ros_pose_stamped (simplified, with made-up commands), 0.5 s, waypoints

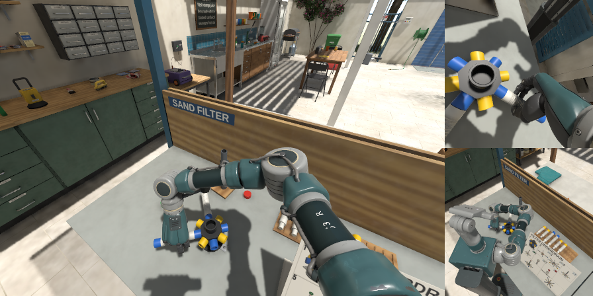R 449 79 72, 24 5 -97, -97 -7 -24, 23, tips 14 28 124, 24 66 126, 6 66 125, -10 43 56, -22 42 51. Base. Camera 140 -12 683, 78 -11 -61, -14 -99 0
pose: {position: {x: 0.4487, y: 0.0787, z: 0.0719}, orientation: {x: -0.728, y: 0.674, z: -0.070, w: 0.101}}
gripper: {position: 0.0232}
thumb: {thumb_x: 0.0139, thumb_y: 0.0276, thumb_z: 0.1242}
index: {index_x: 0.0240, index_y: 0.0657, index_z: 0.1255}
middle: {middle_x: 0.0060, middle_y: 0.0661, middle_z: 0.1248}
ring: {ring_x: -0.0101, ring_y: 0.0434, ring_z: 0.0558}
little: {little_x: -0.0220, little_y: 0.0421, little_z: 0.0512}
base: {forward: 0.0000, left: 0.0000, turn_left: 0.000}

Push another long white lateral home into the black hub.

pose: {position: {x: 0.4494, y: 0.0746, z: 0.0706}, orientation: {x: -0.728, y: 0.674, z: -0.071, w: 0.100}}
gripper: {position: 0.0299}
thumb: {thumb_x: 0.0147, thumb_y: 0.0243, thumb_z: 0.1243}
index: {index_x: 0.0241, index_y: 0.0694, index_z: 0.1256}
middle: {middle_x: 0.0065, middle_y: 0.0698, middle_z: 0.1250}
ring: {ring_x: -0.0102, ring_y: 0.0431, ring_z: 0.0566}
little: {little_x: -0.0216, little_y: 0.0421, little_z: 0.0513}
base: {forward: 0.0000, left: -0.0002, turn_left: -0.001}
